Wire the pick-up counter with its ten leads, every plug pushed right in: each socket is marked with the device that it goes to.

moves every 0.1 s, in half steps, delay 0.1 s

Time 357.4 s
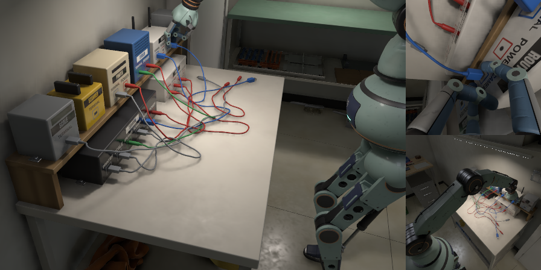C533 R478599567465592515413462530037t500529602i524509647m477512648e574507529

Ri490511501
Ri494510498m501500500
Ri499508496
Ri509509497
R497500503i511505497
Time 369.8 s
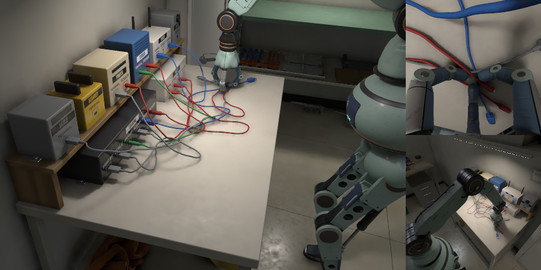C533 R525635553500600500527500596020t500482633i515509633m484509633e576506531

R503506501
R503506501
hold
hold
hold
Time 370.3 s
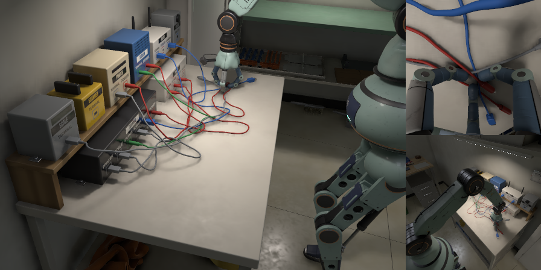C533 R526636553500600500527500596020t500482632i515509633m484509633e576506531

R502506499
R502508499t500500501m500501500
R502508499
hold
Rt500499502
hold
Rt500504502i496497500m503498501
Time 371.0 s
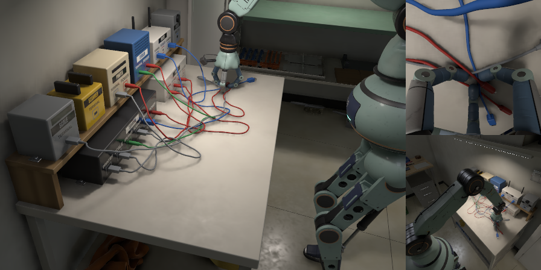C533 R526636553500600500527500596019t500483632i516509633m485509632e576506532

Rt500504501
R503504501t500499501i496497500m504498501
Ri495497499m504497500
Ri495497499m504497500
Ri495498499m504498500
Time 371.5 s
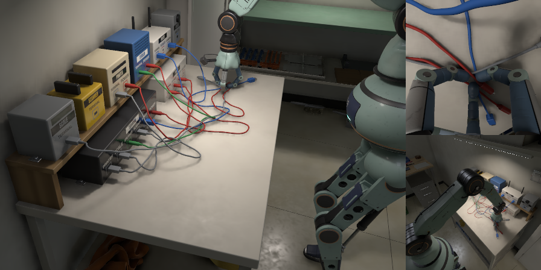C533 R526636553500600500527500596012t500484632i511506633m489506632e576506532

Ri495498499m504498500
Ri494498499m504498500
Rt500502499i496498497m503499498
R499502498t500508496i489494491m510495492
R499500498t500513492i483491485m516492486
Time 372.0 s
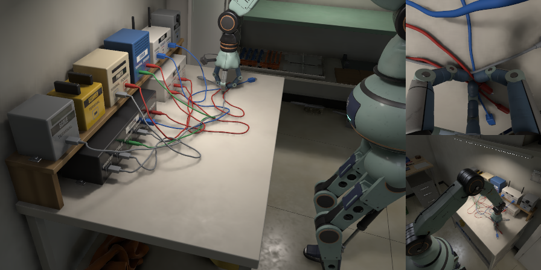C533 R526636553500600500527500596008t500485631i509504633m491505632e576506532

R499490498t500513492i482491484m517491486
R500480500t500507496i486494489m512495492
R500470500t500503499i491496494m507498496
R500466500t500502500i490497494m507498497
R500476500
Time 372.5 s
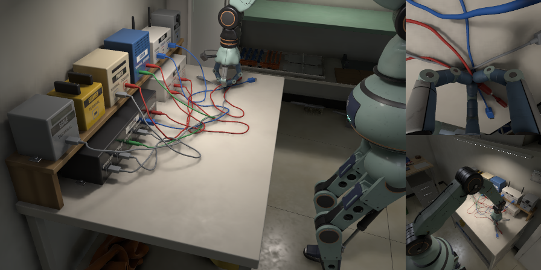C533 R526630553500600500527500596002t500489630i509503632m492501630e578502531

Rm508498496
Rt500503499i489496493
hold
R498500501500498500500t500504498i487495492m510497494
R498496507500490500500t500508495i483492486m515494489
R498492513500478500500i482492485m516494488
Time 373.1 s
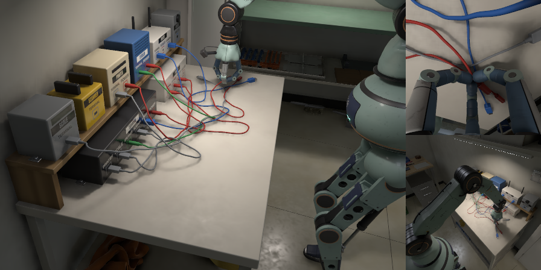C533 R526629553500600500524500597002t500490631i508502633m492501631e578501531

R498484524500460500500t500509494
R498478535500444500500
R498476541500434500500t500509494i481491484m516493487
R496476542500432500500t500512492i479489480m518492484
R492482537500430500500t500514489i476488476m520490480
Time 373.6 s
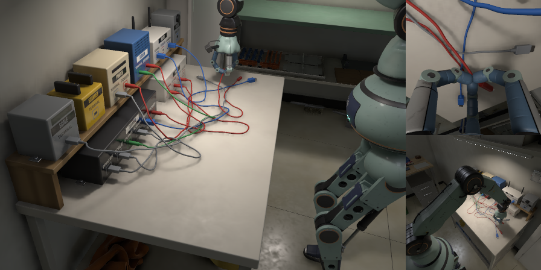C533 R525623562500600500472500596000t500491630i507502633m495501631e581500534

R486488533501430502500t500516487i474487472m523489476
R478500527499428504500t500518485i472485468m525487472
R471512521500428506500t500520483i471485465m527486468
R467518521503424508500i470484465
R464518519503424509500
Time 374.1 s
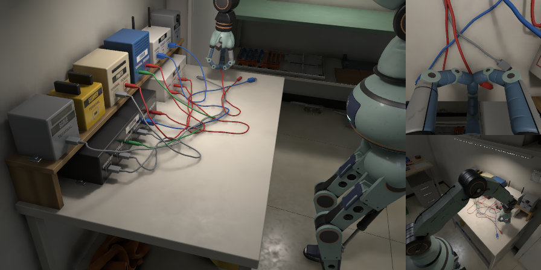C533 R519624570496600500418497557000t500492630i507503633m496501631e579505538

R466520517506424511500i470484464
R465520515506428511500m527486467
R462520507505440507500
R459522498504454505500
R460522485503474503500t500519483i471484466m526486469
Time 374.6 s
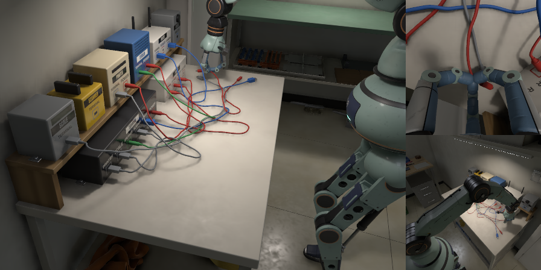C533 R508629572489599499401489500000t500492630i507503633m496501631e575514540

R465520474503490503500t500516487i474486473m523488475
R477512477501498502500t500513491i477488479m519490481
R488506483t500510493i481490484m515493486
R495504493t500509494i482491485m514493487
R499502498m515493487
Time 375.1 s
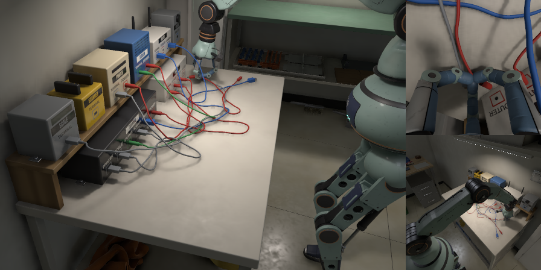C533 R502633568488599499401488496000t500491631i507503633m496501632e572518538

hold
hold
R496494501499502509500t500510493
R491490503498506518500
R489488504499510522500
R491488503501510519500
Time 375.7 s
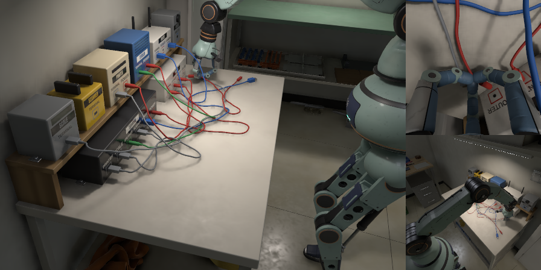C533 R501631568479598499402479499000t500491631i507503633m496501632e574514538

R494492502500506513500
hold
hold
R496504501500502500500
R493508505500504500500
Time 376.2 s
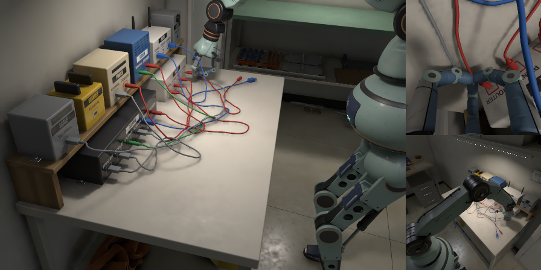C533 R500630569472596500404472503000t500491631i507503633m496501632e575513538

R493508505
R493504505
R493502505
R493504505t500511493i480490483m516492485
R493504505t500513490i477489479m519491481
